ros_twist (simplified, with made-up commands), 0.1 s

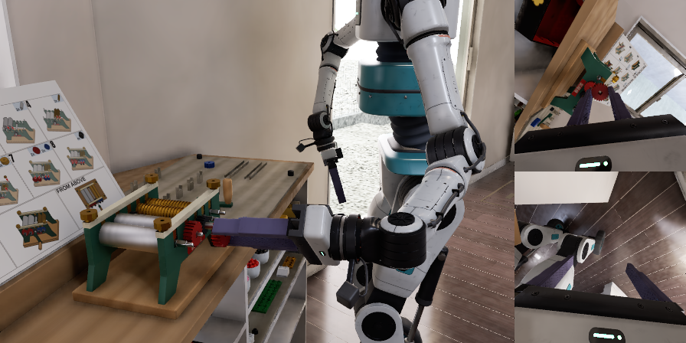R 163 -278 616, -30 14 -94, 4 -99 -16, 128. L 362 598 868, 98 -20 -9, 21 70 69, 39. Base. Camera 215 1255 1175, 14 -94 -30, -99 -14 -2

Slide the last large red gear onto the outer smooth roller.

right_twist: {linear: {x: 0.000, y: 0.000, z: 0.000}, angular: {x: 0.00, y: 0.00, z: 0.00}}
right_gripper: {position: 0.128}
left_twist: {linear: {x: 0.044, y: 0.031, z: -0.060}, angular: {x: -0.06, y: -0.25, z: 0.02}}
left_gripper: {position: 0.000}
cmd_vel: {linear: {x: 0.000, y: 0.000}, angular: {z: 0.00}}
